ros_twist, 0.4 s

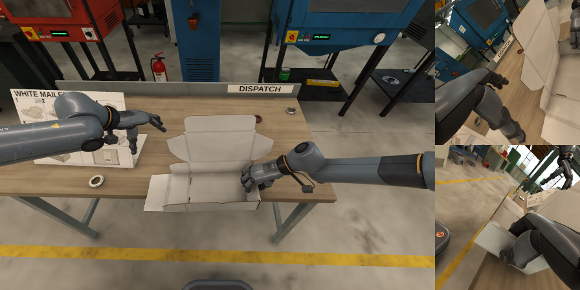R 448 -130 841, 0 17 -99, 1 99 17, 17, tips 17 32 123, 25 65 125, 6 67 124, -14 67 120. L 543 227 1001, 6 -5 -100, -80 60 -8, 96, tips 17 13 122, 29 -106 124, 6 -107 125, -18 -107 121. Base. Head 0 50. Camera 128 0 1464, 64 0 -77, 0 -100 0

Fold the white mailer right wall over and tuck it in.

right_twist: {linear: {x: 0.001, y: -0.001, z: 0.012}, angular: {x: 0.26, y: -0.02, z: -0.01}}
right_gripper: {position: 0.002}
right_thumb: {thumb_x: 0.000, thumb_y: 0.000, thumb_z: 0.000}
right_index: {index_x: 0.000, index_y: -0.007, index_z: -0.004}
right_middle: {middle_x: 0.000, middle_y: -0.002, middle_z: -0.001}
right_ring: {ring_x: 0.000, ring_y: 0.000, ring_z: 0.000}
left_twist: {linear: {x: 0.000, y: 0.000, z: 0.000}, angular: {x: 0.00, y: 0.00, z: 0.00}}
left_gripper: {position: 0.096}
left_thumb: {thumb_x: 0.000, thumb_y: 0.000, thumb_z: 0.000}
left_index: {index_x: 0.000, index_y: 0.000, index_z: 0.000}
left_middle: {middle_x: 0.000, middle_y: 0.000, middle_z: 0.000}
left_ring: {ring_x: 0.000, ring_y: 0.000, ring_z: 0.000}
cmd_vel: {linear: {x: 0.000, y: 0.000}, angular: {z: 0.000}}
head: {pan: 0.00, tilt: 0.00}
